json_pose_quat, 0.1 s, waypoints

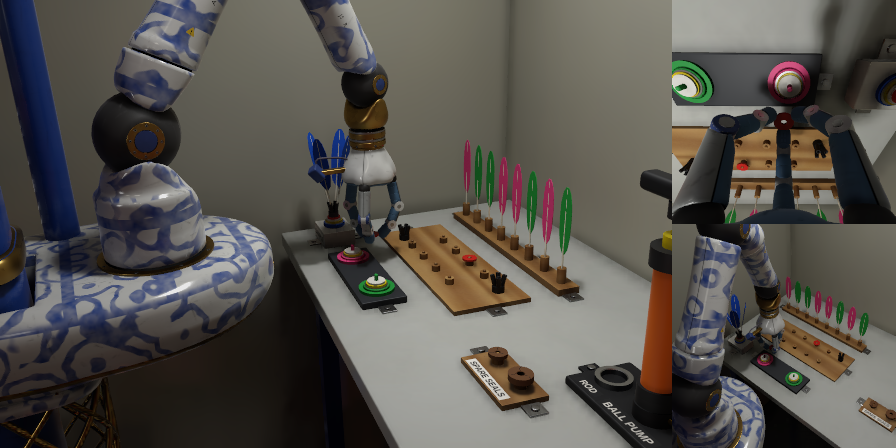R 424 75 59, 0 0 -100, 60 80 0, 20, tips 0 -18 147, 16 9 147, -16 8 147. Base. Camera -19 -911 475, 34 88 -35, 92 -38 -6
{"arm": {"position": [0.424, 0.075, 0.059], "rotation": [0.002, 0.316, 0.949, -0.001], "gripper": 0.020, "thumb": [0.000, -0.018, 0.147], "index": [0.016, 0.009, 0.147], "middle": [-0.016, 0.008, 0.147]}, "base": [0.000, 0.000, 0.000]}

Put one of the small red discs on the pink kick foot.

{"arm": {"position": [0.409, 0.083, 0.058], "rotation": [0.003, 0.314, 0.949, -0.004], "gripper": 0.006, "thumb": [0.000, -0.015, 0.147], "index": [0.013, 0.007, 0.146], "middle": [-0.011, 0.007, 0.145]}, "base": [-0.001, -0.001, 0.000]}
